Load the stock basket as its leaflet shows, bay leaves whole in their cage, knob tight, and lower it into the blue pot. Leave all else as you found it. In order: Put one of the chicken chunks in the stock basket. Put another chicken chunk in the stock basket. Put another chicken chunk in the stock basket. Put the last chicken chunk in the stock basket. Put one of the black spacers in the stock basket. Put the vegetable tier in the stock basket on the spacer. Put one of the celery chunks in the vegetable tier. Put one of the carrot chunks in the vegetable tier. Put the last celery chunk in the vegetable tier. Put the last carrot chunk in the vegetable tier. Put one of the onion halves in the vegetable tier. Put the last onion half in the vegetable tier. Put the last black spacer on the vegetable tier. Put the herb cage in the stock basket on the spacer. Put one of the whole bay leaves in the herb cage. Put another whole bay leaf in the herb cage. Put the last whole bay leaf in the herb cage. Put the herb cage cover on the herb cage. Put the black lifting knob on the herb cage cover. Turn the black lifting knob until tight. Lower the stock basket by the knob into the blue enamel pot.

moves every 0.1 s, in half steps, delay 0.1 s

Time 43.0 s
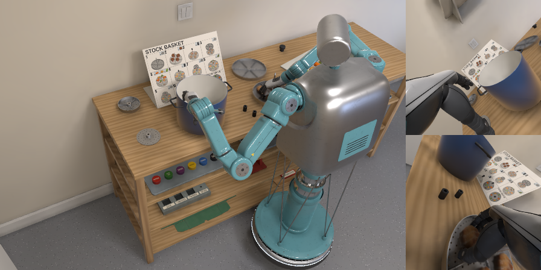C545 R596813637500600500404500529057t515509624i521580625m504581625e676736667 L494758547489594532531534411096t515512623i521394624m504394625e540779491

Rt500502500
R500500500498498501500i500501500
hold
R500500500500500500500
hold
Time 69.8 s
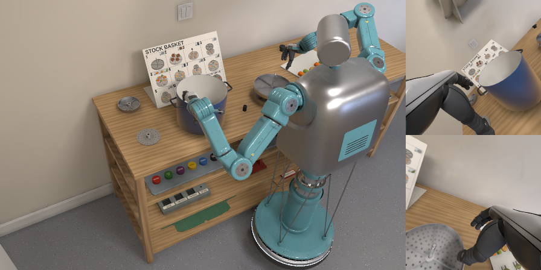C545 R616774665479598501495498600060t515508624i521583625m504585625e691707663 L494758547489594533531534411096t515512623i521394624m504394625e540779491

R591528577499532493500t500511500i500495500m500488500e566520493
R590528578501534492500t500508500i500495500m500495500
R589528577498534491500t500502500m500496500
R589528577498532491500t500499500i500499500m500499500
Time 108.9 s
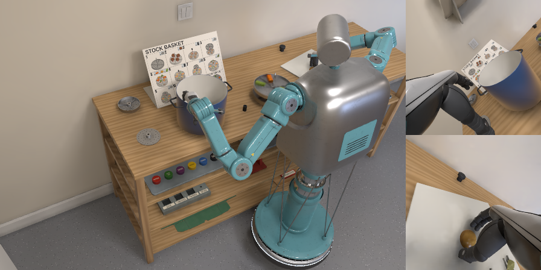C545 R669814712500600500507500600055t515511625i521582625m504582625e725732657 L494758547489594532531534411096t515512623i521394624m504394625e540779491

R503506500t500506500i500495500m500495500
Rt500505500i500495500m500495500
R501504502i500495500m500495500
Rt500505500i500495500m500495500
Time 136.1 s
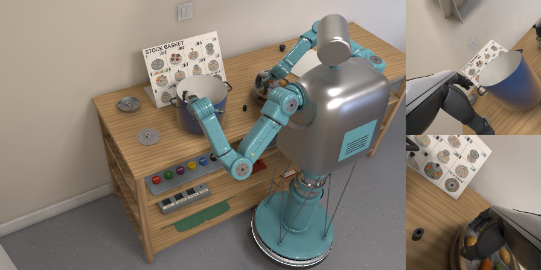C545 R580797635494600501467497594046t514516625i521577625m504578625e646726655 L494758547489594532531534411096t515512623i521394624m504394625e540779491

R420534440489476518500t500501500e474576483
R436546452489480515500t500501500i500501500e488598486
R459548469494486511500e497584487
R480540483497492505500e501556492
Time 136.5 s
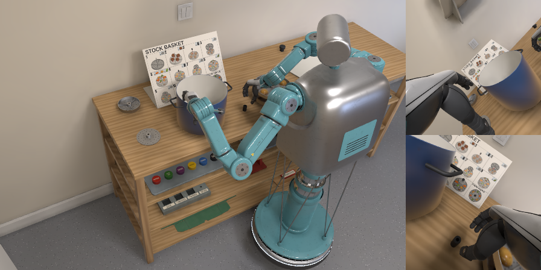C545 R565804623484598491453500588046t515516625i521577625m504578625e640739651 L493758547489594532531534411096t515512623i521394624m504394625e540779491

R492520494498498504500
hold
hold
hold
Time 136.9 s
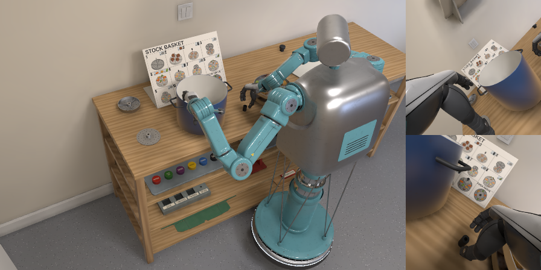C545 R563807622482598490451500587046t515516625i521577625m504578625e640746650 L494758547489594532531534411096t515512623i521394624m504394625e540779491

R497512500t500505500i500496500m500495500
R493522498e502528493
R493526498t500505500i500496500m500495500e503534492
R497524500t500505500i500496500m500495500e505532493
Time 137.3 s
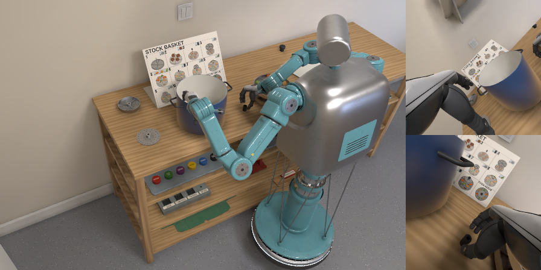C545 R562811622482598490451500587038t515520625i521574625m504573625e640749649 L493758547489594532531534411096t515512623i521394624m504394625e540779491

R498520501t500505500i500496500m500495500e505526496
R498514501t500505500i500496500m500495500e505522496
Rt500505500i500496500m500495500e503512497
R500502500t500505500i500496500m500495500
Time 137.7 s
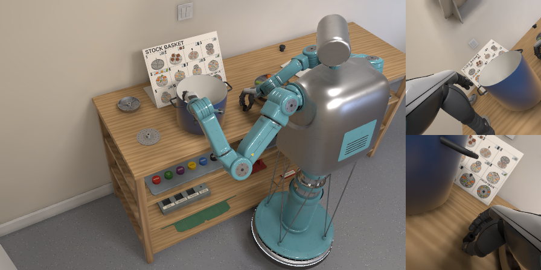C545 R562814622482598490451500587027t515525625i521569625m504567625e641754648 L494758547489594532531534411096t515512623i521394624m504394625e540779491

Rt500505500i500496500m500495500
Rt500505500i500496500m500495500
Rt500505500i500496500m500495500
Rt500505500i500496500m500495500
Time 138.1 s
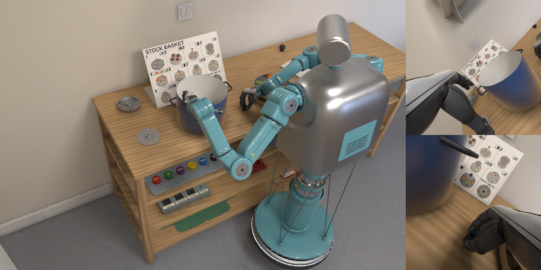C545 R562814622482598490451500587016t516531625i521564625m504561625e641755648 L494758547489594532531534411096t515512623i521394624m504394625e540779491

Rt499501500i500496500m500497500
Rt500504499i500499500
Rt500510496i500496498m501497498
Rt501516494i500493497m501495497
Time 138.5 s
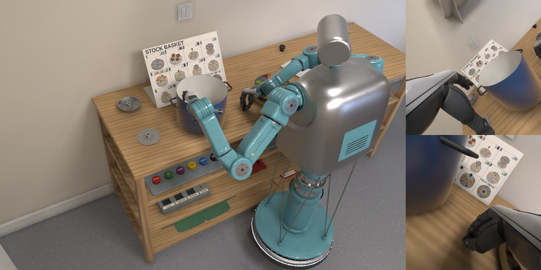C545 R562814622482598490451500587013t516532625i521562626m504559626e641755648 L494758547489594532531534411096t515512623i521394624m504394625e540779491

R500496500t501516494i499491497
R500472500t500512497i499492498e507506502
R505444503t500509498i499494499m500495498e514510507
R526428520i500493498e530492525
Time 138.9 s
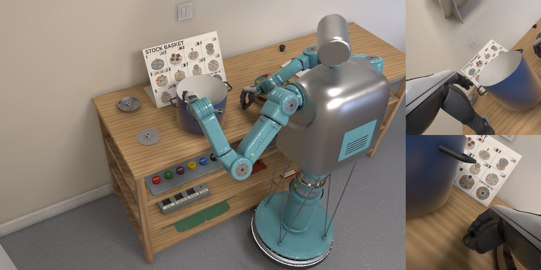C545 R562810622482598490451500587011t516534624i521562625m504559625e641755648 L493758547489594532531534411096t515512623i521394624m504394625e540779491

R547422538t500511497e545470543
R563420551t500513496i500492497m500495498e562458552
R572422554t501514495i499492497m501494497e572458551
R573424556t501515495e578456546
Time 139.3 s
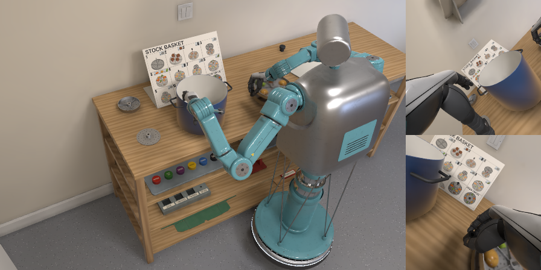C545 R573794630481598490451500587010t516534624i522561625m504559625e651751656 L494758547489594533531534411096t515512623i521394624m504394625e540779491

R574424557
R574424560i499491497
R574426557
R573434556
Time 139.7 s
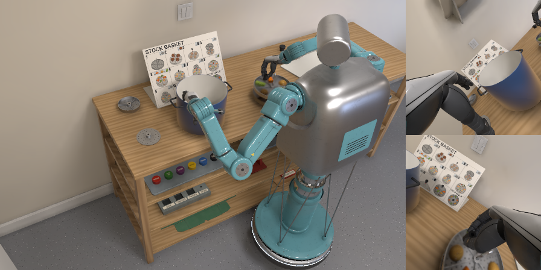C545 R588777643481598490451499587010t516535624i521561625m504559625e668742665 L494758547489594533531534411096t515512623i521394624m504394625e540779491

R566448551e583466512
R542488532
R518524514t500512496i500493498
R503526503t500510497i500494498m500495498
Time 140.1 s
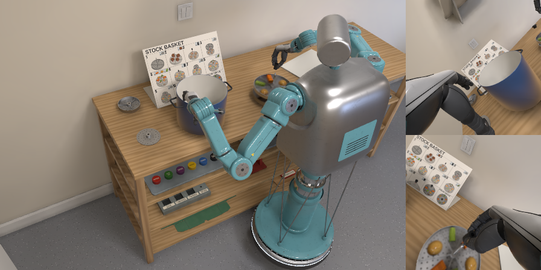C545 R600771651481598490451500587010t516535624i521561625m504559625e685736668 L494758547489594532531534411096t515512623i521394624m504394625e540779491

R501512502
hold
hold
R497504497508500491500
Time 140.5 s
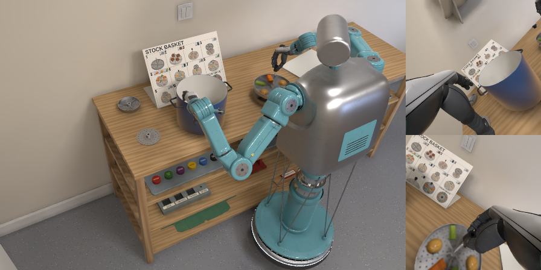C545 R600773652482598490451500587010t516534624i521562625m504559625e686738668 L494758547489594532531534411096t515512623i521394624m504394625e540779491

R496510493514500485500
R498512494509500489500
R500512497
R502512499
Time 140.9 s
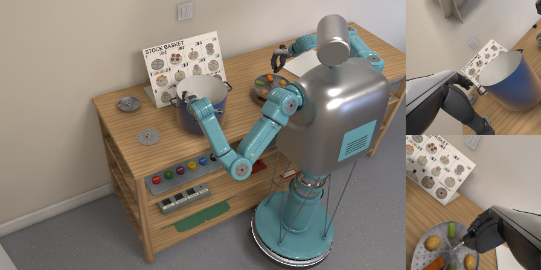C545 R600775651489599496451498587010t516534624i521562625m504559625e681738667 L493758547489594532531534411096t515512623i521394624m504394625e540779491

R500512500
R500512500
R500512500
R500508500
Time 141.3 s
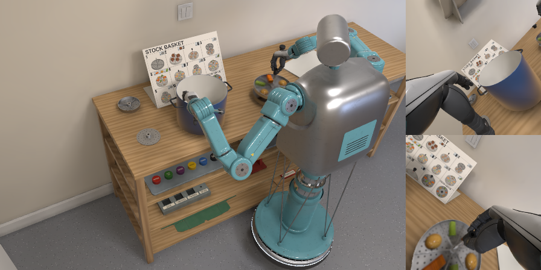C545 R600778651489599496451498587010t516534624i521562625m504559625e681739667 L493758547489594532531534411096t515512623i521394624m504394625e540779491

hold
hold
R500510500t500509498
R502518499t500507498i499495499
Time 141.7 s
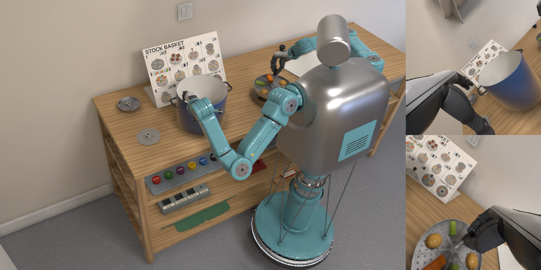C545 R600779651489599496451498587010t516534624i521562625m504559625e681740667 L494758547489594532531534411096t515512623i521394624m504394625e540779491

R502516499i499496499m500496498
R500506500t500507498i500497499
Rt500506498
Rm501497499
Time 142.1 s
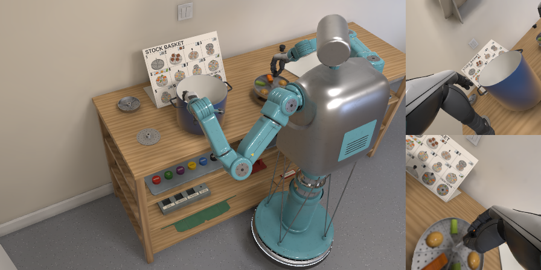C545 R600781651489599496451498587011t516534625i521562625m504559625e681741667 L494758547489594532531534411096t515512623i521394624m504394625e540779491

R500502500t500505498
R500512500
R500526500i499498500
R500538500
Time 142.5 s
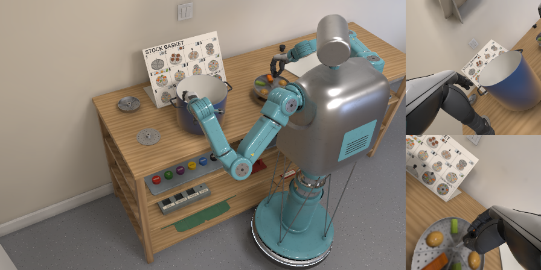C545 R600783651489599496451498587011t516533624i521562625m504559625e681742667 L494758547489594532531534411096t515512623i521394624m504394625e540779491

R500544500e505522496
R500544500e502516496
R500542500
R500534500
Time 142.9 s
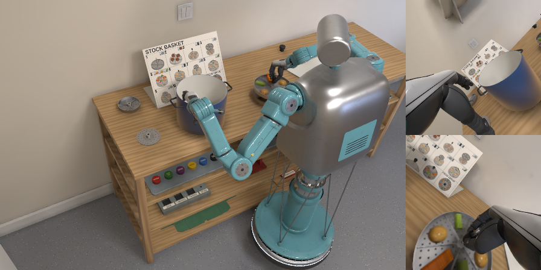C545 R600792651489599496451498587012t516534624i521562625m504559626e682746666 L494758547489594532531534411096t515512623i521394624m504394625e540779491

R502526499i500496499
hold
R500504500
hold
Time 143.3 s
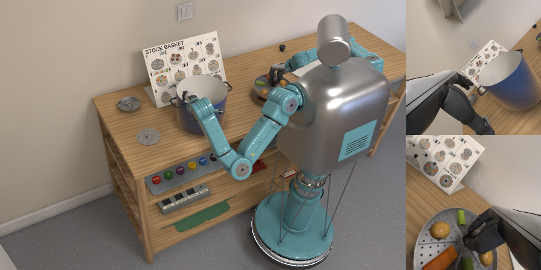C545 R600796651489599496451498587012t516533624i521562625m504559626e683749666 L494758547489594532531534411096t515512623i521394624m504394625e540779491

hold
Rt500505499i500497499
Rt500502500i500499500m500499500
Rt500499500i500501500m500501500
Rt500499500i500502500m500502500
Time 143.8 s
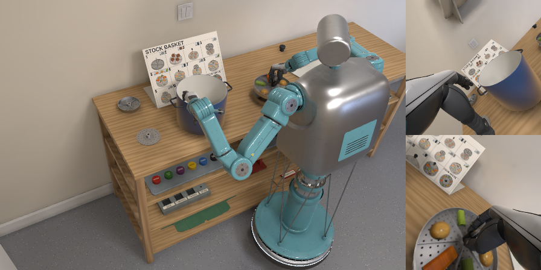C545 R600796651489599496451498587012t516533624i521562625m504559626e683749666 L494758547489594532531534411096t515512623i521394624m504394625e540779491

Rt500498500i500502500m500502500
Rt500497500i500503500m500503500
Rt500494500i500505500m500507500
Rt500493500i500506500m500509500
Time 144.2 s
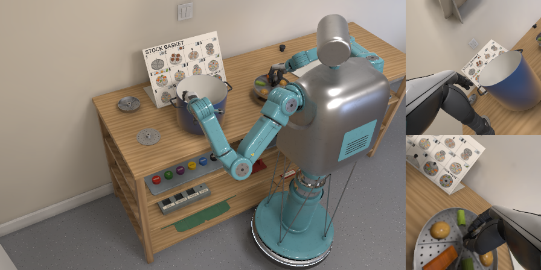C545 R600797651489599496451498587017t516531624i521564625m504562626e683749666 L494758547489594532531534411096t515512623i521394624m504394625e540779491

hold
hold
hold
hold
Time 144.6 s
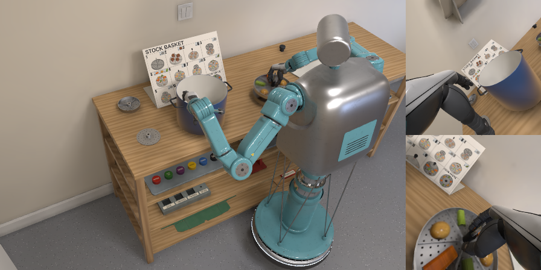C545 R600797651489599496451498587031t515524624i521570626m504571626e683749666 L494758547489594532531534411096t515512623i521394624m504394625e540779491

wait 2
R500474500t500499500
R500446500
R500420500
R500404500e491444508
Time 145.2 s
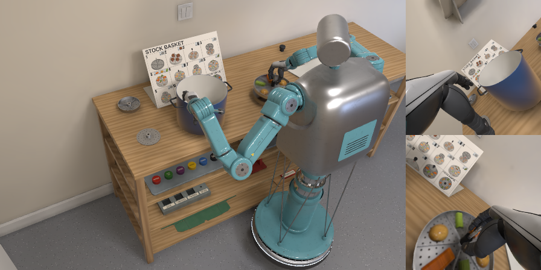C545 R600791651489599496451498587032t515523624i521570626m504571626e682747666 L494758547489594532531534411096t515512623i521394624m504394625e540779491

R499394498e490434506
R499392498
R500398500
R500408500
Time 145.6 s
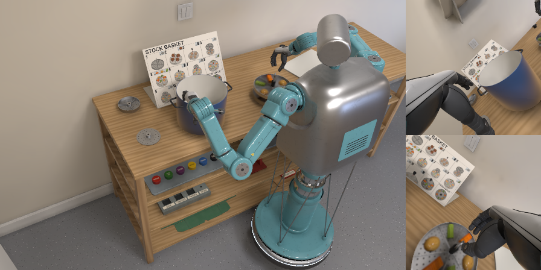C545 R600769651488599496451498587032t515523624i521570626m504571626e680734667 L494758547489594532531534411096t515512623i521394624m504394625e540778491

R500424500
R500444500
R500472500
R500492500
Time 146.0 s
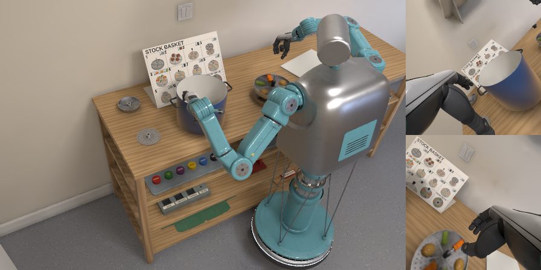C545 R600753651489599496451498587032t515523624i521570626m504571626e678725667 L494758547489594532531534411096t515512623i521394624m504394625e540779491

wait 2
Rt500499500i500502500m500499499
Rt500492502i499510502m500491495
Rt500479502i497520502m501478478
Rt500471499i495528499m502475459
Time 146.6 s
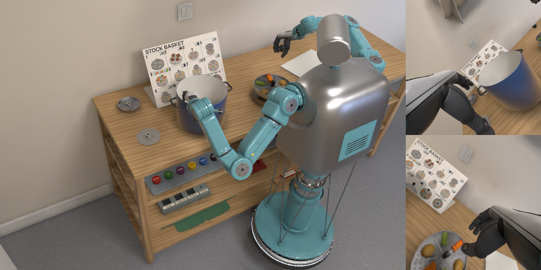C545 R600752651489599496451498587035t515521625i521574626m504568624e678725667 L494758547489594532531534411096t515512623i521394624m504394625e540779491

Rt500474497i495524496m501484461
Ri498514497m500497476
Ri498505498m501499491
Ri499502499m500500495
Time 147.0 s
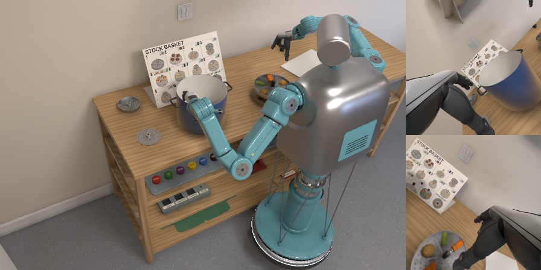C545 R600752651489599496451498587068t515490624i516604624m506544580e678725667 L494758547489594532531534411096t515512623i521394624m504394625e540779491

hold
hold
B500503501
B501508502
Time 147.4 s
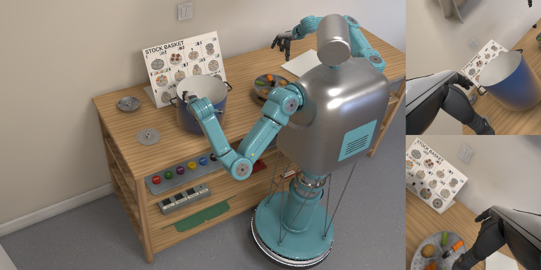C545 R600752651489599496451498587071t515488623i515606624m506544575e678725667 L494758547489594532531534411096t515512623i521394624m504394625e540779491

B502515504
B503522506
B504529507
B505535509
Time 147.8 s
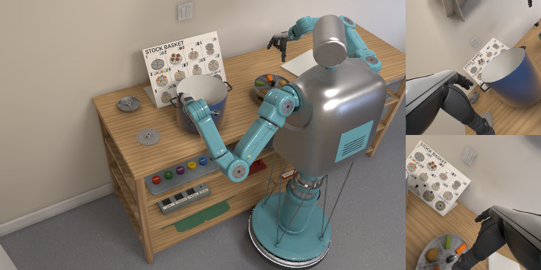C545 R593752648489599496450498587071t515488623i515606624m506544575e671725665 L488757543488594532532534412096t515512623i521394624m504394625e535779487

B506541511
B506547512
B506552513
B507556514
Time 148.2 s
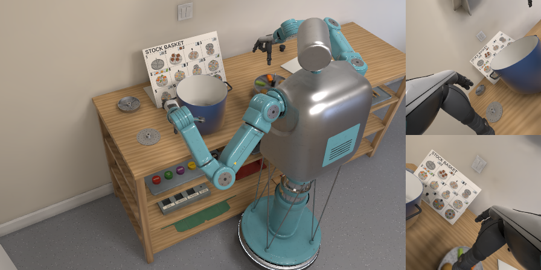C545 R573752640489599495447498585071t515488623i515606624m506544575e651725659 L471757532487594532535534413096t515512623i521394624m504394625e520779477

B508559515
R498500501 B508563516
B508566517
B508568518
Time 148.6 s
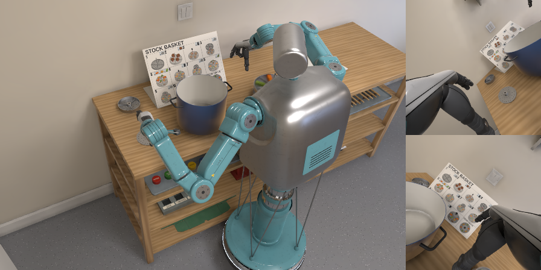C545 R545752626489599495444498583071t515488623i515606624m506544575e621725649 L448758513486594531539534415096t515512623i521394624m504394625e499779461

B508569518
B508569518
B509569518
B509569518
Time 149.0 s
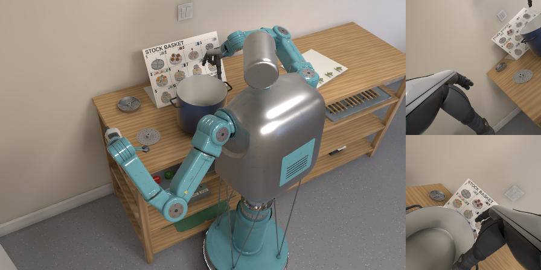C545 R512752608489599494439498579071t515488623i515606624m506544575e587725635 L421758490484594530544534417096t515512623i521394624m504394625e475779441

B508568518
B508566517
B508563516
B508560516
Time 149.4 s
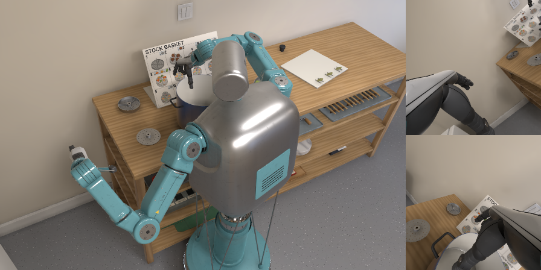C545 R480752589490599494435498576071t515488623i515606624m506544575e554725620 L397758466482594530548534420096t515512623i521394624m504394625e453779420

B507556515
B506551513
B506546512
B505541511
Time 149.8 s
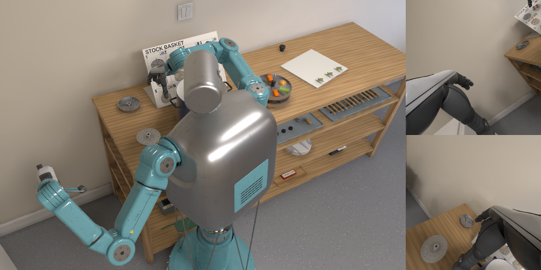C545 R455752571490599494431498573071t515488623i515606624m506544575e527725606 L377758445481594529552534422096t515512623i521394624m504394625e436779401

B505535509
B504529507
B503522506
B502515504
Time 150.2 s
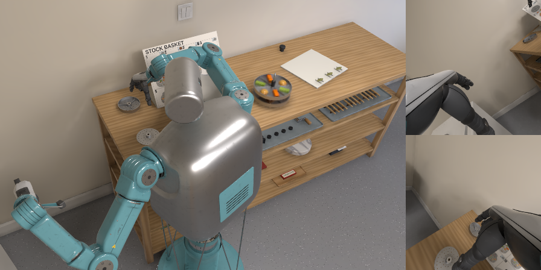C545 R439752560490599493429498571071t515488623i515606624m506544575e510725596 L365758431480594528554534423096t515512623i521394624m504394625e425779389

B501509502
hold
hold
hold
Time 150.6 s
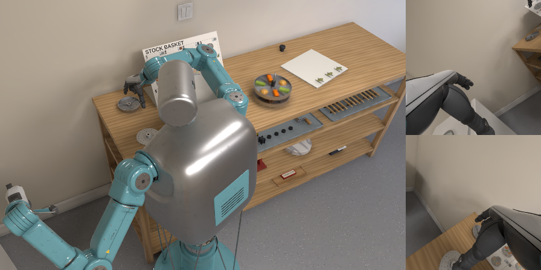C545 R435752556490599493429498570071t515488623i515606624m506544575e506725594 L362758427480594528555534424096t515512623i521394624m504394625e422779386

hold
hold
hold
hold
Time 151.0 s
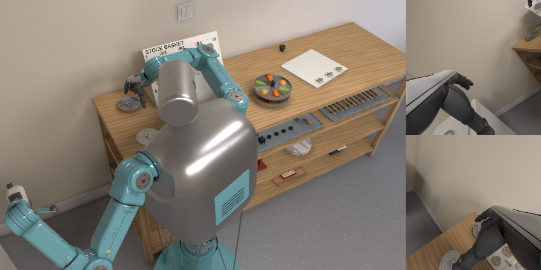C545 R435752556490599493429498570071t515488623i515606624m506544575e506725594 L362758427480594528555534424096t515512623i521394624m504394625e422779386

hold
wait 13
Re503492500
Re511470501
Re517450498
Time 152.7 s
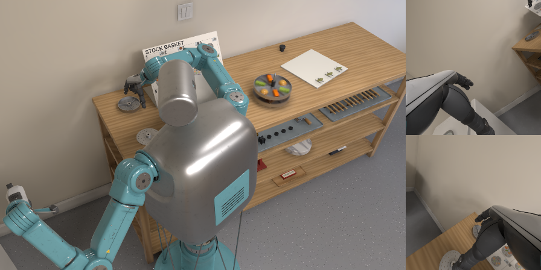C545 R435752556490599493429498570071t515488623i515606624m506544575e506724594 L362758427480594528555534424096t515512623i521394624m504394625e422779386

Re520440496
Re522440494 Le502500499
Re522442491
Re513458491
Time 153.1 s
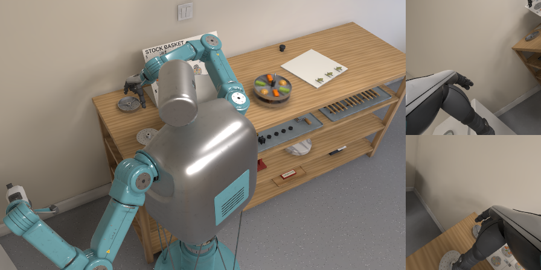C545 R435752556490599493429498570071t515488623i515606624m506544575e510713593 L362758427480594528555534424096t515512623i521394624m504394625e422779386

hold
hold
hold
hold
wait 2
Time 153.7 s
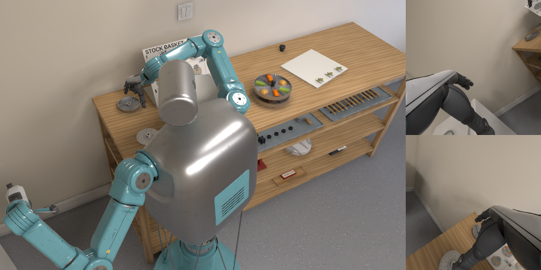C545 R435752556490599493429498570071t515488623i515606624m506544575e512707592 L362758427480594528555534424096t515512623i521394624m504394625e423778386

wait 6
R494492521498506501500t500509501i500489502
R487490543498514501500t500515501i500483502
R480512565497520503500t500515501i500484501
R475542581497524503500t500512500i500488500
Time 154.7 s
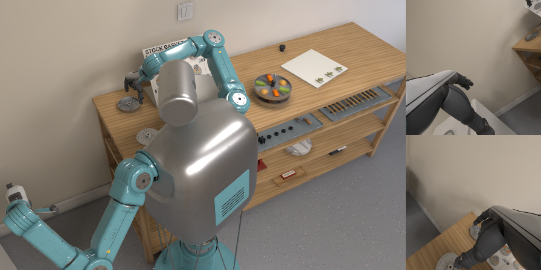C545 R433750562489599493434498575053t515499624i515592626m506544575e513708592 L362758427480594528555534424096t515512623i521394624m504394625e422778386

R474560589495528504500t500513500i500488500e506534513
R474566589497528505500t500503500i500499500
R474568589498528507500t500506500i500495500m500500498
R474572589498528504500t500501500i500498500m501500500
